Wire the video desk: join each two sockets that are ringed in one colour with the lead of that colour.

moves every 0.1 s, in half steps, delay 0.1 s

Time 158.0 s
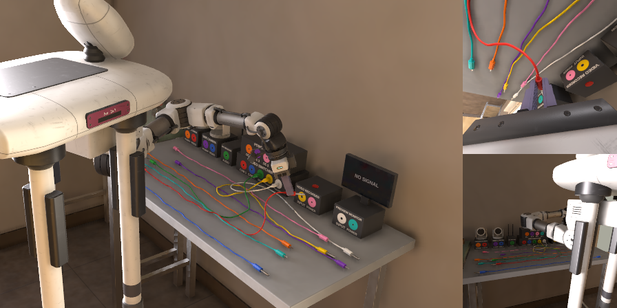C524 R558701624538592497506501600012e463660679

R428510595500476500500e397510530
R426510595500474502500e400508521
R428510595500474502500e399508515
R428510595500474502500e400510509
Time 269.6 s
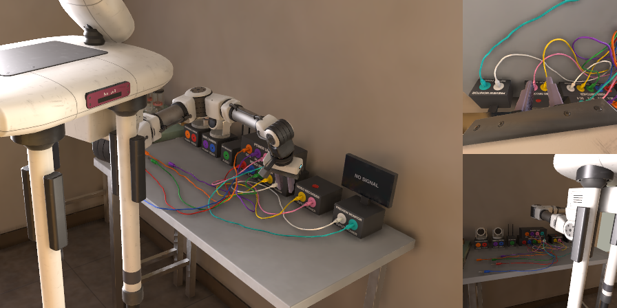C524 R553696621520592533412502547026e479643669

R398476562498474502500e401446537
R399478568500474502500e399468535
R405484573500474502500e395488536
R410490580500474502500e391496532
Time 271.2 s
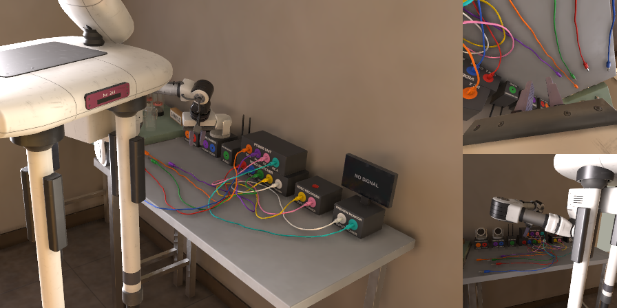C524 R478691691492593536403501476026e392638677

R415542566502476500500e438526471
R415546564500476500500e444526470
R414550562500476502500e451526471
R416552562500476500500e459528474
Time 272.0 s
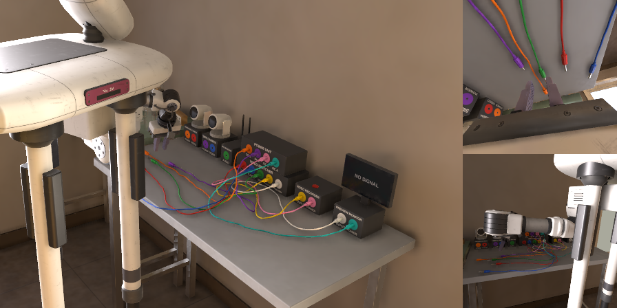C524 R443711719480593530417500444026e371650666

R476530517500492500500
R485522510500494500500
R492510505
hold
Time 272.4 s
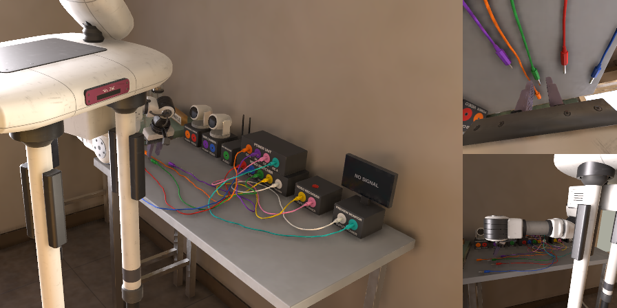C524 R436719723477593529422500438026e369654665

hold
R502500500
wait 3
R500500500500500500490
hold
hold
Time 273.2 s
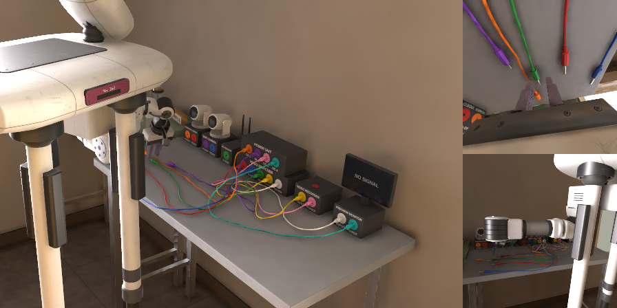C524 R436719723477593529422501438026e369654665

hold
hold
hold
R504504504500498502500
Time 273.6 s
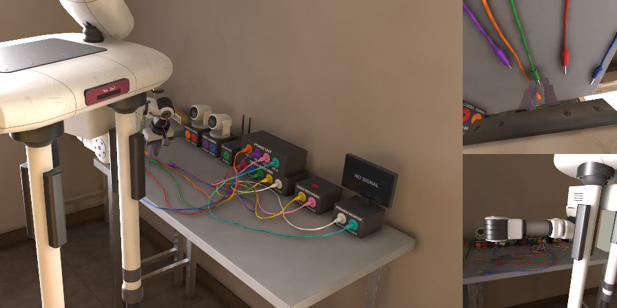C524 R436719723477593529422501438016e369654665

R511512511500492502500
R511518511500492500500
R505518506
R500518502
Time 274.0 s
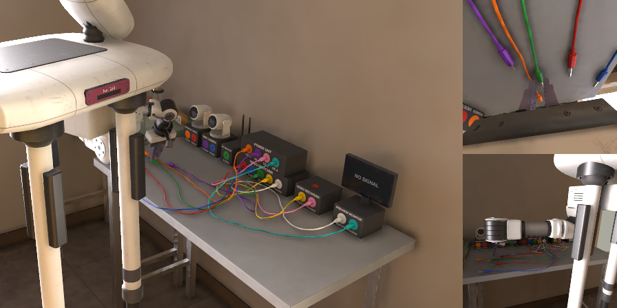C524 R438722725476593528424500435016e371656667

R500520500
R500518500
R500512500
R500506500
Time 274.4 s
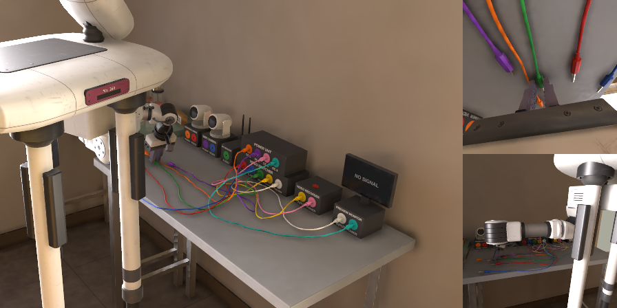C524 R438726725476593528424500435016e372658668

R500504500
hold
hold
R500500500500500500484
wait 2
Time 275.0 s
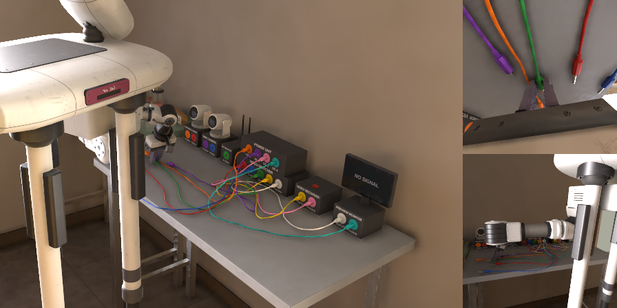C524 R438726725476593529424500435016e372659668

hold
hold
hold
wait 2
R500484500500508500500
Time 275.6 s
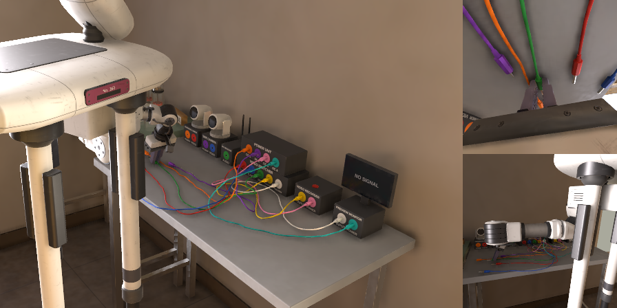C524 R438726725476593529424500435012e372659668

R502468502500520500500e489474495
R510456501500532500500
R522452498500540500500
R540454494500548500500
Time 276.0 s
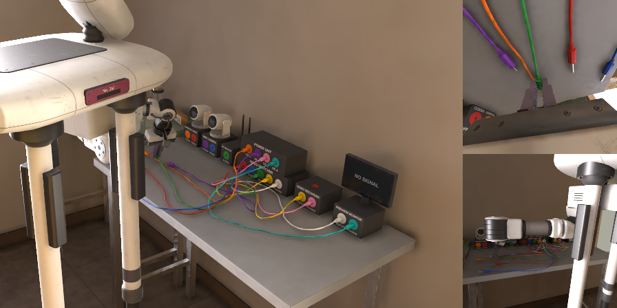C524 R440719725481593533414500449012e370655666

R559462489500552500500e506476503
R577474487500554500500e518482514
R587484484500556500500e524492519
R591490482500556498500e529496523
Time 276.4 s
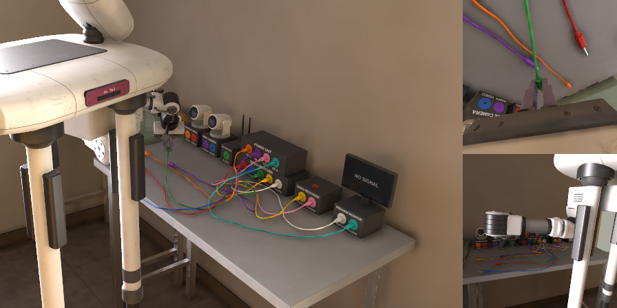C524 R454711723495593538401500486012e371650667

R590492480500556498500
R593490482500556500500
R591494482500554500500
R587496486500554498500e539504522
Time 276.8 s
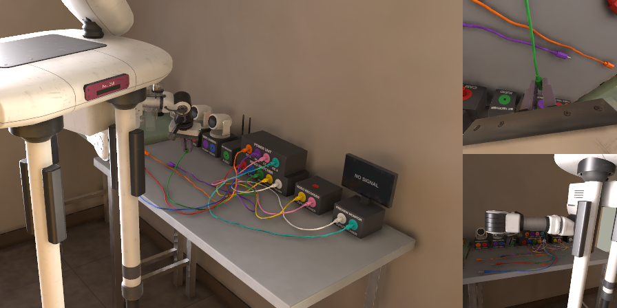C524 R474710718510593536404500528012e378650672

R580506491500554498500e536508520
R566522501500552500500e532520519
R554534512500548500500e528528515
R545542521500540498500e528530513
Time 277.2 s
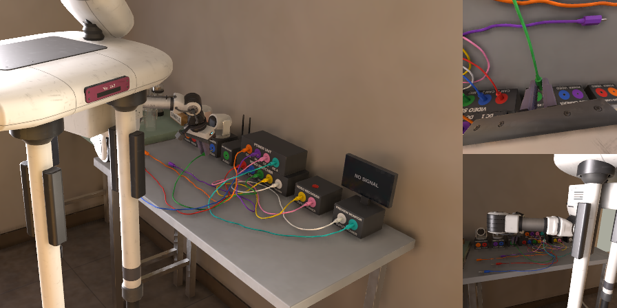C524 R490712717524593529422500563012e387652677

R539538526502530498500
R529522523502518500500
R522506518500508500500
R513502511
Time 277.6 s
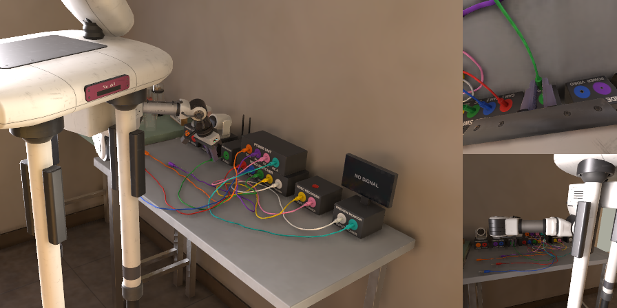C524 R497719722529592524436500577012e393658680

R507500505
hold
hold
hold
hold
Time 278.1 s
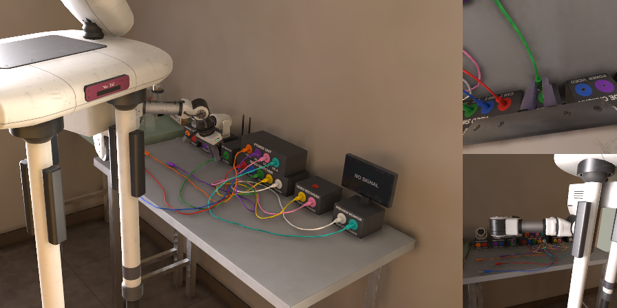C524 R499719723530592524436500577012e395658681

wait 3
R500500502
R503500506
R507498507
R509500507
R509500507
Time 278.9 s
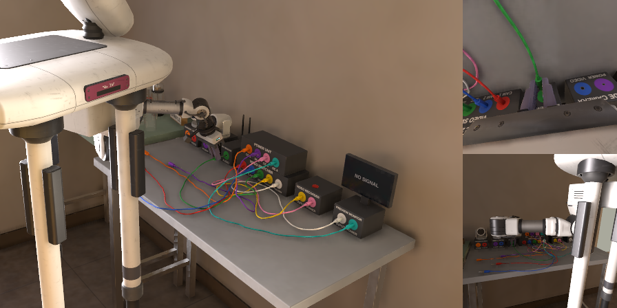C524 R499719725529592524436500577012e396658681

R509500507
R509500509
R509500509
R509500507
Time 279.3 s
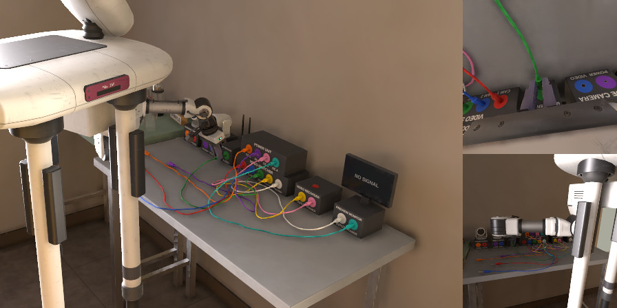C524 R501719726530592524436500577012e398659682

R509500507
R511500509
R511500511
R511500509
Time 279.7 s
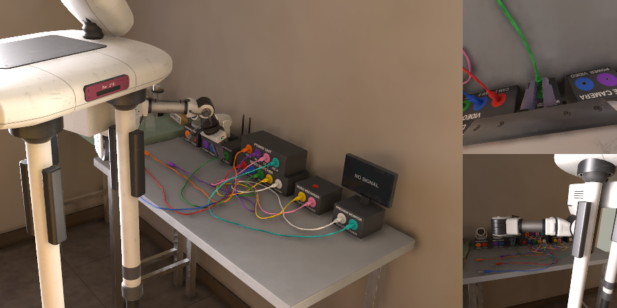C524 R503719727529593524436500577012e400659682

R511500511
R515502512
R516502514
R516502514
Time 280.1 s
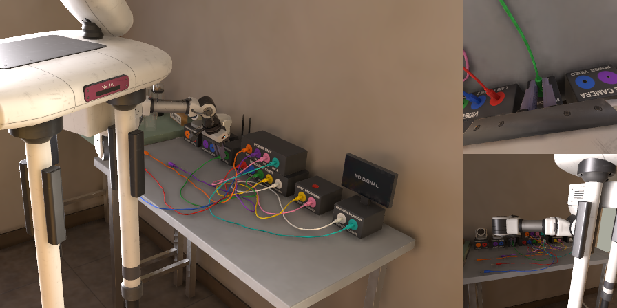C524 R504719728529593523436500577012e402659683

R516502514
R518502514
R518502514
R515502512
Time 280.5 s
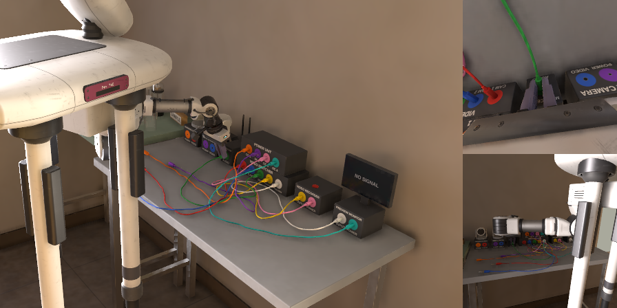C524 R505719729528593523436501577012e404659684

R511500511e500496500
R507500507
R502500504
R502500502
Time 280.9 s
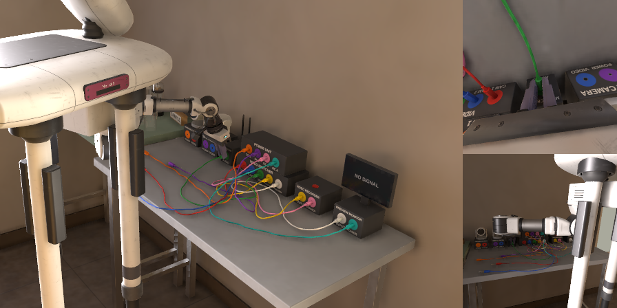C524 R505719729528593523436500577012e404658684

R502500500
hold
hold
R502500502502500498514
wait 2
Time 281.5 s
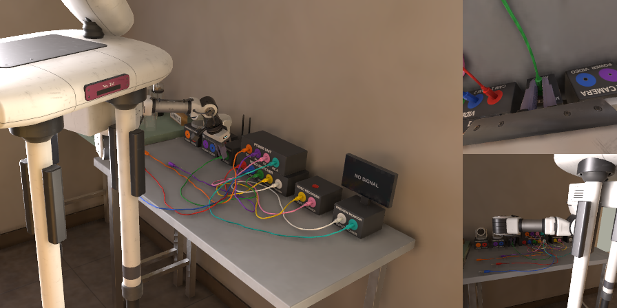C524 R505719729529593524436500577012e403659683

hold
hold
hold
hold
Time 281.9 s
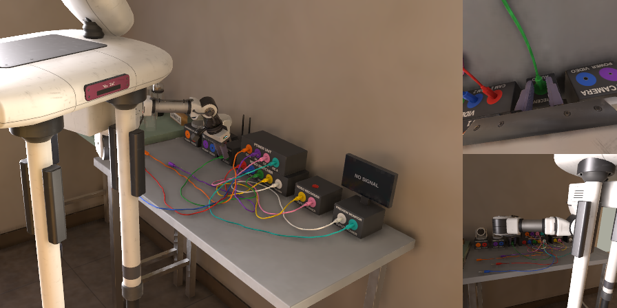C524 R506719730530592524436500577026e403659683

hold
R493484495
R483466492500496500500
R467454492500482500500
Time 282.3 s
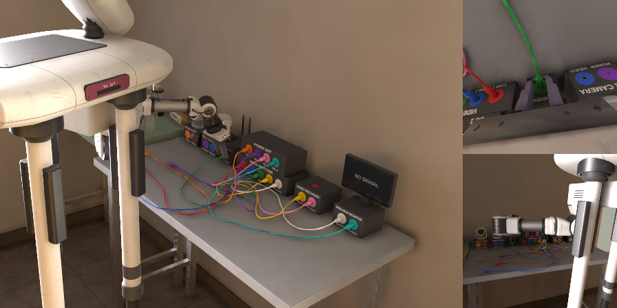C524 R505717729530592524436500577026e402658683

R455454493500468500500
R445466496500456500500
R444476500500450500500e473466489
R442484500498448502500
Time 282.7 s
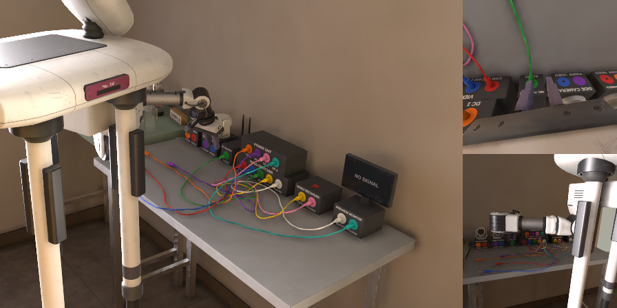C524 R494708728523592531418501557026e395653681

R441488498498448502500
R443494496500448500500
R443500494500448500500e479488490
R443502490500448500500
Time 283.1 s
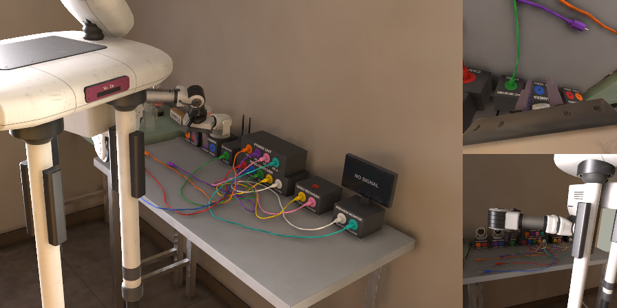C524 R482706727509592537402501522026e390649679

R442506488500448502500
R444512484498448502500
R446516484498448500500e487500493
R450522485500448500500
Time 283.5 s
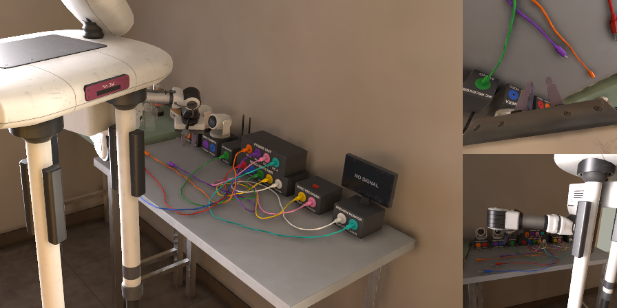C524 R470708725494593537402500483026e387648677

R454526487500448500500
R460530488500452500500
R467530490500456502500e500514500
R473526491500464502500e502510502
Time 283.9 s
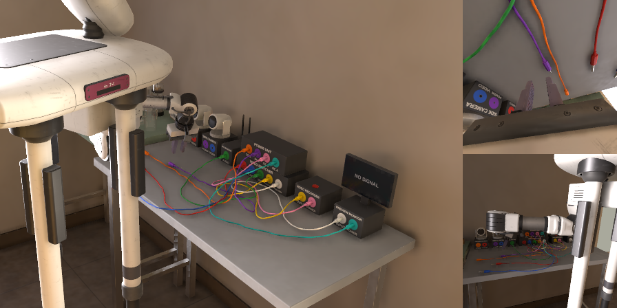C524 R460714722481593532415501448026e384651676

R481522492500472500500e500512500
R485516496500480500500
R491512495498488500500
R496500498500494500500
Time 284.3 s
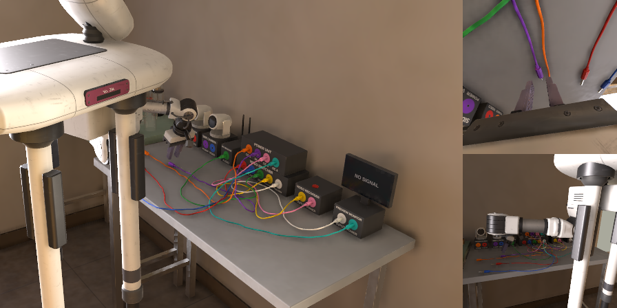C524 R456718720475593528426500432026e385653676

R498502498
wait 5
R500500500500500500490
hold
hold
hold
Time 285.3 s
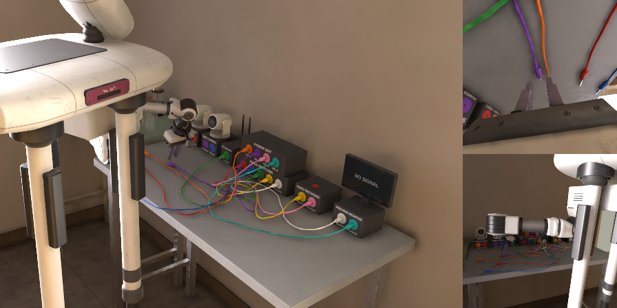C524 R456718720474593527427500431026e385654676

hold
hold
R502504500
R504514500
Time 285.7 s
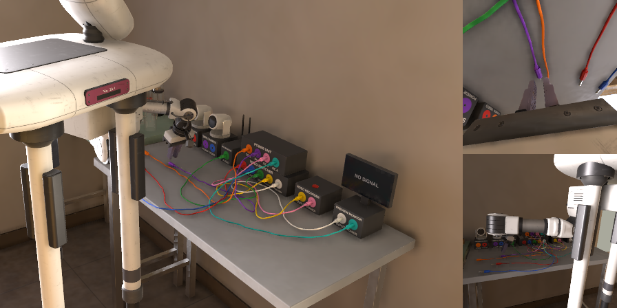C524 R456718720474593527427500431016e385654676

R502520500
R500518502
R500516500
R502518500
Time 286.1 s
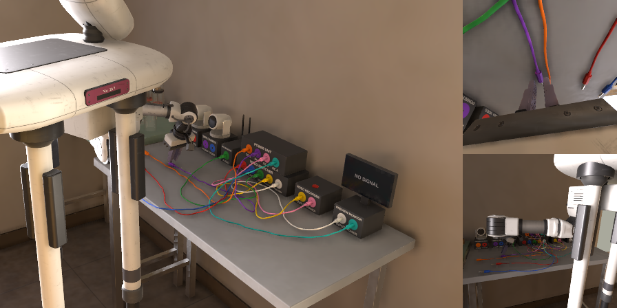C524 R456722720474593527427500431016e385656676

R500518500
R500514500
R500508500
hold
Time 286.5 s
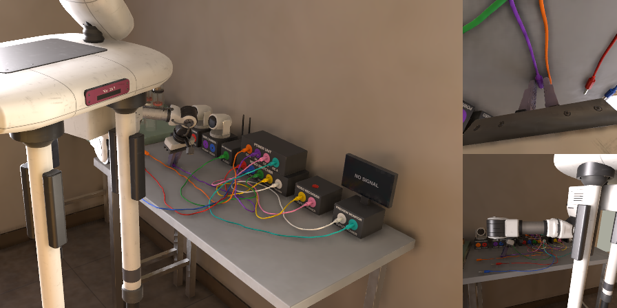C524 R456726720474593527427500431016e385658676

hold
R500500500500500500484
hold
hold
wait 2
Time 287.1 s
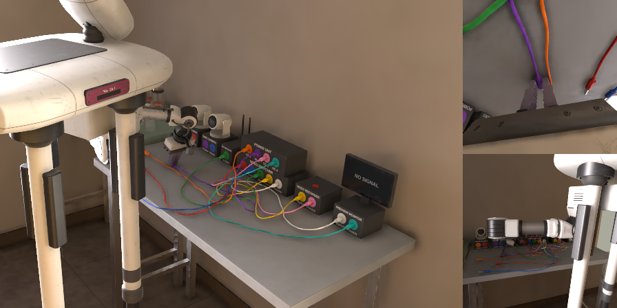C524 R456726720474593527427500431012e385658676

hold
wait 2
R500490500500508500500
R502478502500520500500
R504464504500532500500
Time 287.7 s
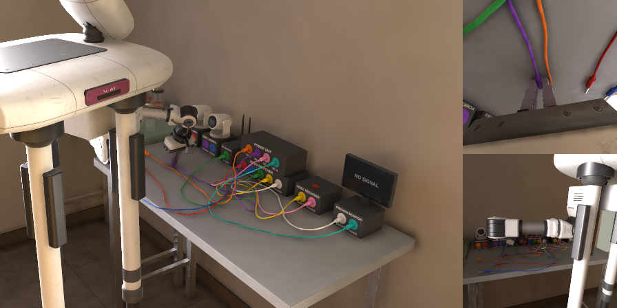C524 R456723720476593529423500436012e384657676

R505456508500542500500
R508456515500550500500e476462485
R513460525500554500500e480466486
R518468538500556500500e487480491
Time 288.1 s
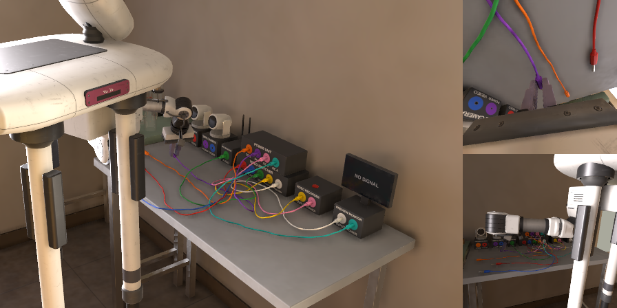C524 R458715723486592535407500463012e381652674

R523476548500556498500e493492495
R526482553500556498500e500498500
R526486557500556500500e504504504
R528488557502558500500e509506505
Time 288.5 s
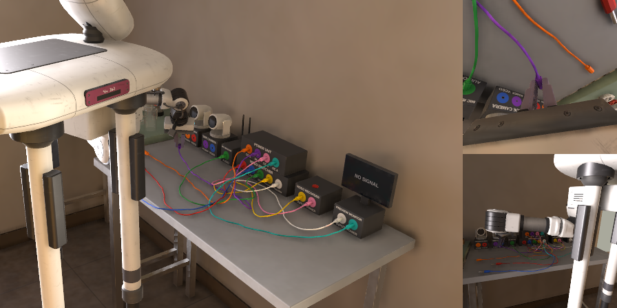C524 R464710735504593537400500509012e380649673

R528496551502558500500e511514507
R529502547500558500500e513520511
R531512541500556500500e519522512
R530530531502554500500e519530512
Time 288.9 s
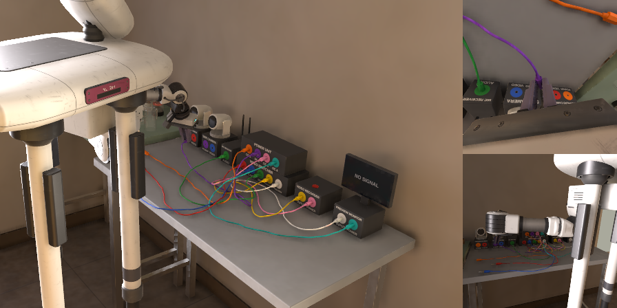C524 R470710745519593533413500549012e383652675

R531536523502550500500
R531530523500542500500
R530528521500532500500
R526518519500520500500
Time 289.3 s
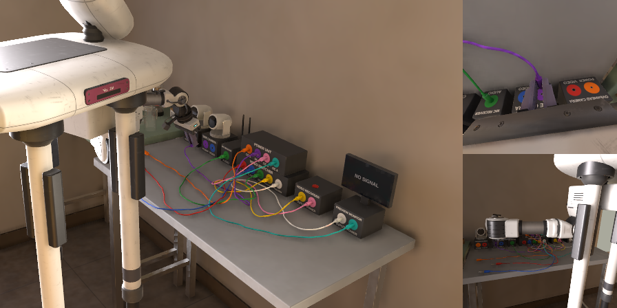C524 R476717750528593526431500572012e387658677

R522510516500510500500
R513502511
R507498505
hold
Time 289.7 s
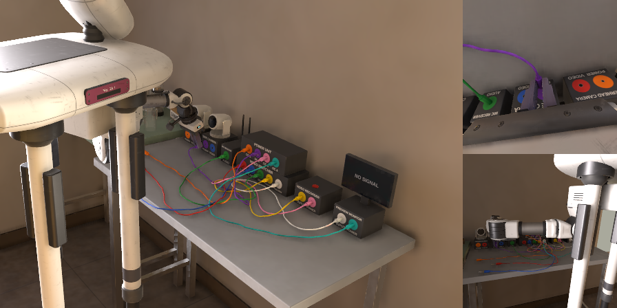C524 R480719752529593524436500577012e393661680

R500500500
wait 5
R502500502
R504498504
R507498505
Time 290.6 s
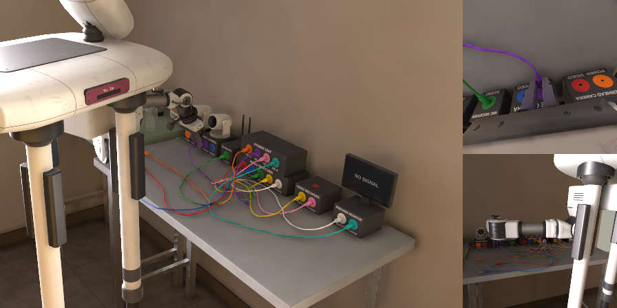C524 R480719753529593524436500577012e393661680

R509498507
R509500507
R509500507
R509500507
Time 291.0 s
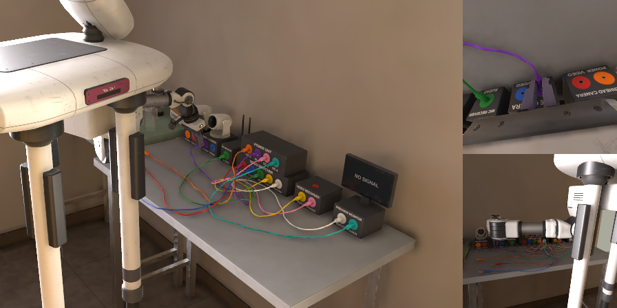C524 R482718754529593524436500577012e396661681

R511500509
R513500511e511494505
R511500511
R513500513
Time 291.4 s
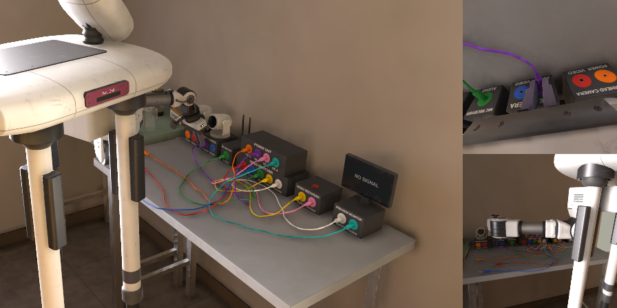C524 R483718755529593523436500577012e397660682

R518500514504500498500
R518502514
R518500514
R513500511
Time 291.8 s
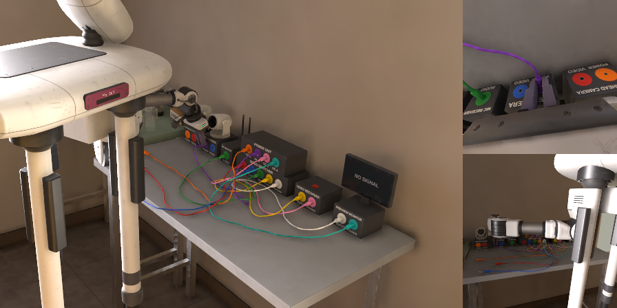C524 R484718756528593523436500577012e399660682

R509500507
R504500504
R502500502
R502500500
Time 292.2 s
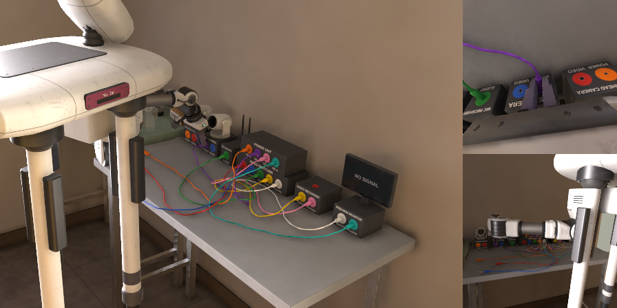C524 R484718756528593524436500577012e399660682

hold
hold
R502500500500500498514
hold
hold
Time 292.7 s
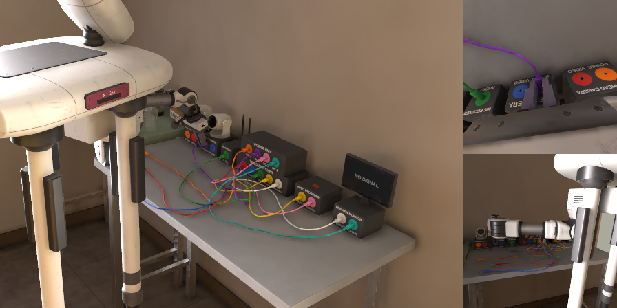C524 R484718756529593524436500577012e398661682

hold
hold
hold
R494484497
R483466492500498500500
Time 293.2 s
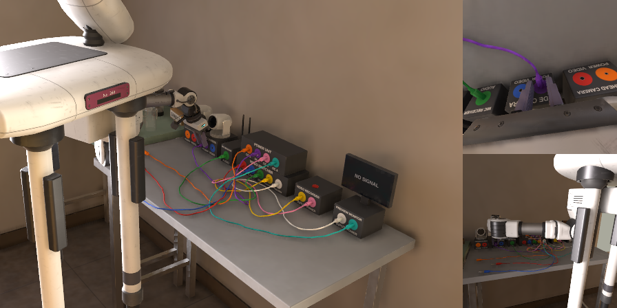C524 R484718756530592524436500577026e398661682

R463454490500490500500
R443450490500480500500
R419458491500466502500e438464471
R402472487500456500500e432464463
